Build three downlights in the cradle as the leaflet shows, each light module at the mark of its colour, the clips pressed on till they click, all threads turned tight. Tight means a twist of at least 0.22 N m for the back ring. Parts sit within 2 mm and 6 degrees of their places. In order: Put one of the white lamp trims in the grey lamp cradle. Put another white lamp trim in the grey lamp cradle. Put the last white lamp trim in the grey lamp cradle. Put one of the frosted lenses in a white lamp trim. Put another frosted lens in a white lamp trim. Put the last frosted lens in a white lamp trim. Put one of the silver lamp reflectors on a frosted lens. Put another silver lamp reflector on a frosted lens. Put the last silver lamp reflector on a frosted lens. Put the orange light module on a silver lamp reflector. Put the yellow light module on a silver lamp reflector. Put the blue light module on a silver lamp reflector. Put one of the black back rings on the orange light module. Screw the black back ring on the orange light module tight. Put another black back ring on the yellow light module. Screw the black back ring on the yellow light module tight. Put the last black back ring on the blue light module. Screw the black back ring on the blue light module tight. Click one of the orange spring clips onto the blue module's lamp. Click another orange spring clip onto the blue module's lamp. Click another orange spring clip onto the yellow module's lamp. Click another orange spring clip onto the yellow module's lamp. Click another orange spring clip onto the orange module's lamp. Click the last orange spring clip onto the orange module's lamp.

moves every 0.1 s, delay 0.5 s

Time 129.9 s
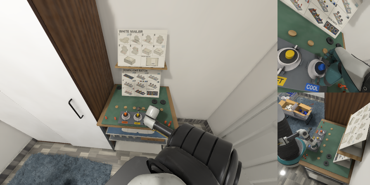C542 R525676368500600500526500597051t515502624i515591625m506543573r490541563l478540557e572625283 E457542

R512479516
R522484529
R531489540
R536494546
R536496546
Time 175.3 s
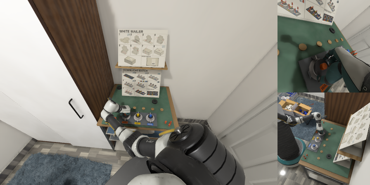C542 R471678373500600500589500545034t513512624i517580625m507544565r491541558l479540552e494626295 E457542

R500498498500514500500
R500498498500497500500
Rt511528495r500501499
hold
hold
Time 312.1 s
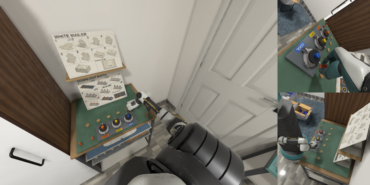C542 R476672376478594527412493453000t515536624i516558625m507544564r491540558l479540552e545625309 E457542

hold
Rt504527488m499498503
Rm499500506
Rm499500506
Rm500499505
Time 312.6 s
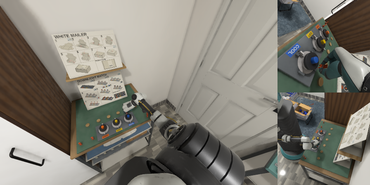C542 R472675375477594527413493452000t515536624i516558625m507545562r490542556l478542551e542626308 E457542

hold
Rm500498502
Rm500498503
hold
hold
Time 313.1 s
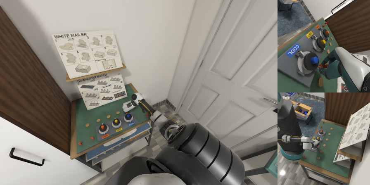C542 R472675375477594527413493452000t515536624i516558625m506544569r490543556l478542551e543626308 E457542

R500499499500502499500
R500500500500504499500
R500501501500505499500
R500502500
R499503499
R499504499
R499503499
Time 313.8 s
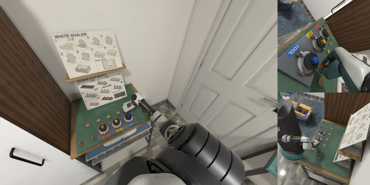C542 R472675375479594527411493454000t515536624i516558625m506541573r490543556l478542551e543626308 E457542

R500503499
R500503499
R500502499
R500501499
R500500499
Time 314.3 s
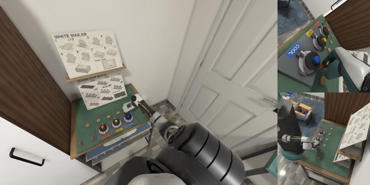C542 R472677376480594528410494457000t515536624i516558625m506541573r490543556l478542551e542627307 E457542

hold
hold
Rm500498503
hold
Rm500498503
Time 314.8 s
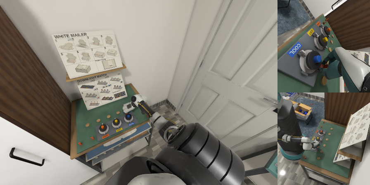C542 R472679376480594528410494457000t515536624i516558625m506541573r490543556l478542551e541627307 E457542

Rm500498503
hold
Rm500498503
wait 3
Rm500499503
hold
Rm499499503
Rm499499503
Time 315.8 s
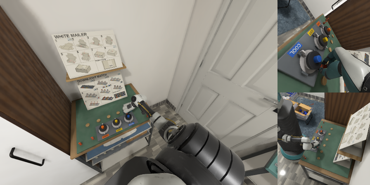C542 R473679376480594528410494457000t515537624i516558625m506535582r490543556l478542551e541627307 E457542

Rm499499504
hold
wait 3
R500503499499499498500
R501505498499497497500
R502508497498498497500m501500504
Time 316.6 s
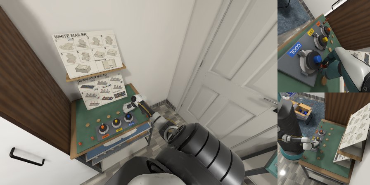C542 R472679376480594528410494457000t515536624i516558625m505534585r490543556l478542551e541627307 E457542

R503510497498499497500i503483493m501501505
R504512497497500497500m501502506
R504514497m500503507
R504515496497500498500i503482493m500504508
R504515495
R504516495
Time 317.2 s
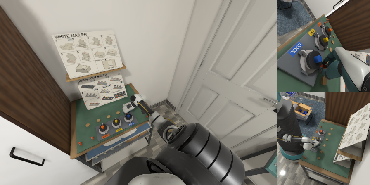C542 R473679376482595527411496455000t515537624i516559626m506533584r490543556l478542551e539627308 E457542

R504515496
R502511496499500499500
R501507497500500500500
R499504497
R499501498501500501500
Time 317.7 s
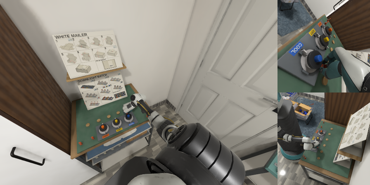C542 R473679377483595526411496454000t514538623i515560626m506535584r490543556l478542551e539626309 E457542

R498500498m499499503
Rm499498502
Rm498497501
hold
Ri503485495
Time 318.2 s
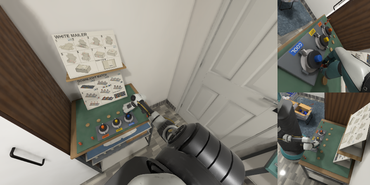C542 R473679376482595527411496454000t515539623i515561626m506535585r490543556l478542551e540627308 E457542

Rm501499503
Rt502513495i501492498m501500501
Rt500499500i499500500m500501500
Rt500498500i499502500
Rt500496500i499504500
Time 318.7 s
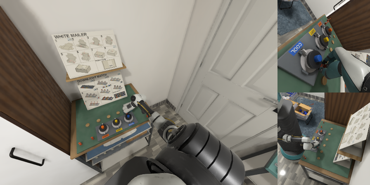C542 R473679376481594528411496454000t515539623i516561626m505533585r490543556l478542551e540627308 E457542

Rt500491500i499508499m500502500r500499502l500499501
Rt500490500i499506499m501506493r500497503l501497503
Rt500493501i500503500m501509492r500498506l500499504
Rm501507494r500499504l500499503
R500494499i500499500m500504497r500500503l501499505
R500486499m500502499r500500502
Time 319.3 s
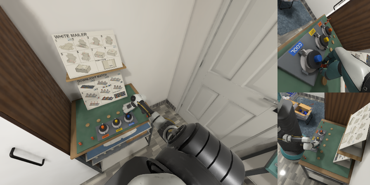C542 R473679376481594527411496454005t515531624i515567626m505534582r490542557l478541551e540627307 E457542

R503477503500502500500m500501500r500500502l501500504
R507470508500505500500i500499500r500500502l500500502
R514473515500510501500r500500502
R522483523499515501500r500500502
R529493529499518502500
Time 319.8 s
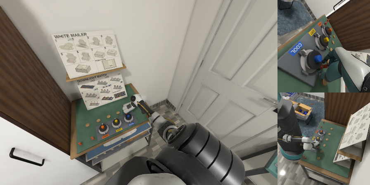C542 R473677376481594527411495454015t515526625i515568626m506543574r490540563l479539558e541627307 E457542

R533496532499519502500
R539498529500519501500
R545499522502519500500
R545499508502518500500
R542498490501517500500
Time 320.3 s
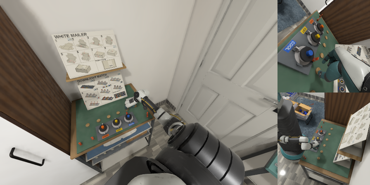C542 R481668385485595529404494472015t515526625i515567626m506544574r490540566l479539560e550621312 E457542

R538498475500516500500
R533498467500516499500
R528500464500516498500
R523504462501516498500
R519508462501514499500
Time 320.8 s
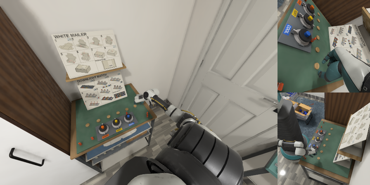C542 R502668393494594533400493503015t515526625i515567626m506544574r490540566l479539560e569612310 E457542

R512509470500510500500
R507507482500506500500
R502504493
R500501498500502499500
hold
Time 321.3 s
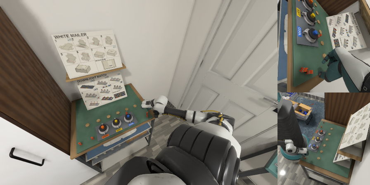C542 R516669376505594534404495529015t515526625i515567626m506544574r490540566l479539560e590597301 E457542

hold
hold
hold
hold
R499500500
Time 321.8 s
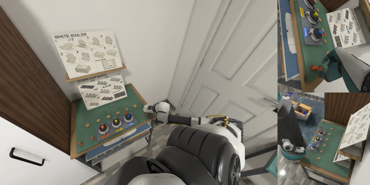C542 R518672371507594534406495535015t515526625i515567626m506544574r490540566l479539560e592598297 E457542

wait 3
R499505500500498500500
R500513500500497500500
R500519500500497500500
R499521500500497500500
R499519500
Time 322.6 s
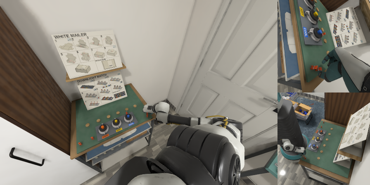C542 R518672371508594534406495535015t515526625i515567626m506544574r490540566l479539560e592599297 E457542

R499515500
R499509499
R499504499
hold
R499499500
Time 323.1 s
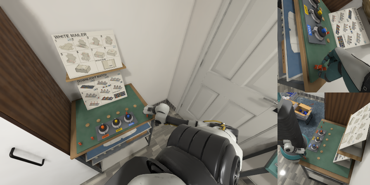C542 R518680371506594534405495530015t515526625i515567626m506544574r490540566l479539560e587608292 E457542

hold
hold
hold
Rt500506500i500494500
hold
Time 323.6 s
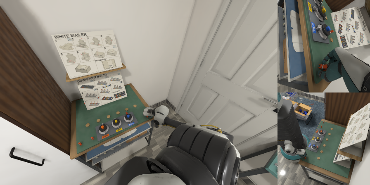C542 R519684372506594534405495530015t515526625i515567626m506544574r490540566l479539560e585611291 E457542

Rt500506500i500494500
Rt500505500i501494500
Rt500505500i501494500
Rt500505500i501493500
Rt501506498i501493498
Rt502517493i503483492m500500497r500501498l500501498
Rt503527488i505474486r500500497l501500497
Rt503528487i505473486m500500497r500500497l501501497
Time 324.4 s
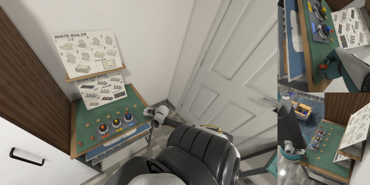C542 R519684371506594534405495530003t515533625i516559626m506544574r490540566l479539560e585611291 E457542

R499493500t503528488m500500497r500500497l501501497
R499484500m500500497r500500497
R496475498500499500500m500500497r500500497l500500498
R492469496500498500500t504528488i505474487m500500497r500500497l500500498
R480472492500495500500
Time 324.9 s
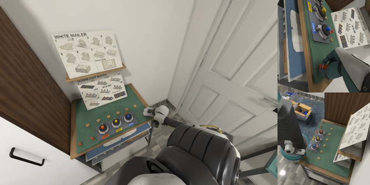C542 R519684371506594534405495530000t515535624i516557625m506544572r490540563l479539557e585611291 E457542

R464480486500489500500m500500497r500501497l500501498
R454489482500484500500
R454494482500481500500m500500497l500501498
R459498485500479500500m500501498r499501499
R466500487499478501500
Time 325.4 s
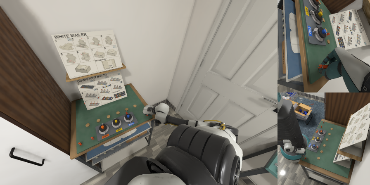C542 R517674371505594534404495529000t515535624i516557625m506544567r490540559l479540554e590602296 E457542

R470501488499478501500
R472501489500479501500
R474503490500479501500
R476505491500479500500
R481506493499482500500
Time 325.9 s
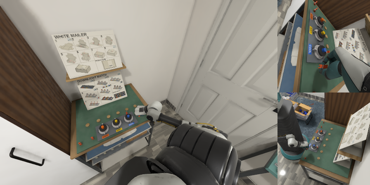C542 R497671363495594535400495500001t515535624i517557625m506545564r490542556l478541551e579616294 E457542

R488507496500488500500
R495506498500494500500
Rt505528488m500500499r500501499
hold
R500498500500500500500
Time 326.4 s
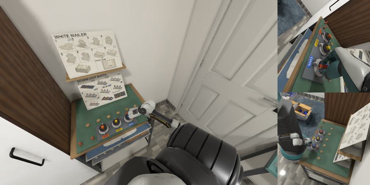C542 R483673358482594530407494464001t515535624i517557625m506545563r490542556l478542551e565624296 E457542

hold
hold
Rt505528488m499498503
Rm499500506
Rm499500505
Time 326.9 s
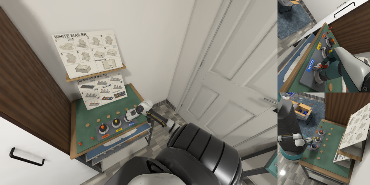C542 R481675357479594528410493457001t515535624i517557625m506545563r490542556l478542551e563625296 E457542

Rm500499504
Rm500498503
Rm500498503
Rm500498503
hold
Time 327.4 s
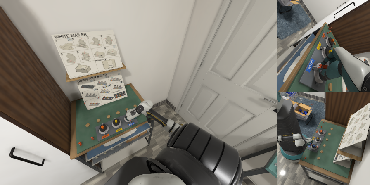C542 R482675357479594528410493457000t516535624i517557625m506544567r490543556l478542551e563625296 E457542

hold
R499499499500501499500
R499500499500504497500
R499502499501505496500
R499503499
R499504499
R499504499
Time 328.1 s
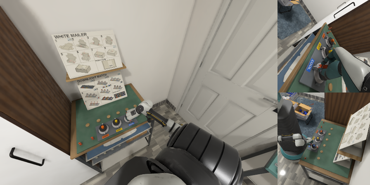C542 R482675357479594528410493457000t516535624i517557625m506541572r490543556l478542551e563625296 E457542

R499504499
R499503499
R499503500
R499502500
R500502500
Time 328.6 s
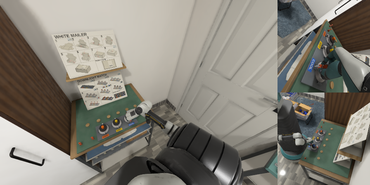C542 R482677357484594530408497461000t516535624i517557625m506541572r490543556l478542551e561627294 E457542

R500501499
hold
hold
Rm500498503
hold
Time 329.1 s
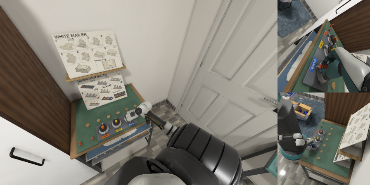C542 R482679357484594530408497461000t516535624i517557625m506541572r490543556l478542551e560628293 E457542

Rm500498503
Rm500498503
Rm500498503
Rm500499503
hold
hold
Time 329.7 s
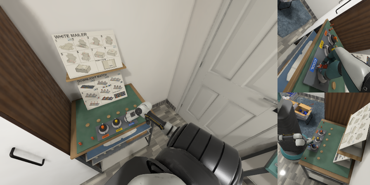C542 R482679357484594530408497461000t516535624i517557625m506538576r490543556l478542551e560628293 E457542

hold
Rm500499503
hold
Rm500499503
Rm500499503
Rm500499503
Rm500499503
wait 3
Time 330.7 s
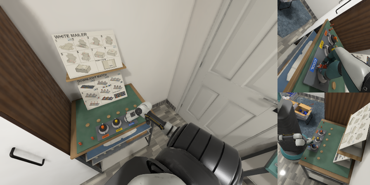C542 R482679357484594530408497461000t516535624i517557625m506535582r490543556l478542551e560628293 E457542

R499502500499499498500
R500505500499498497500
R500507501499498497500m500500505
R501509500m500501506
R502511501499500498500m499503507
R502512501m499504508
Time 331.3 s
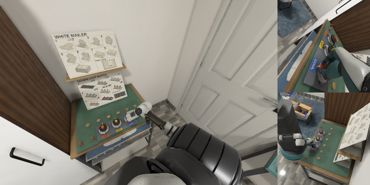C542 R482679357484594530408497461000t516535624i517557625m506534583r490543556l478542551e560628294 E457542

R502513501
R503513501m500504508
hold
hold
R502510501
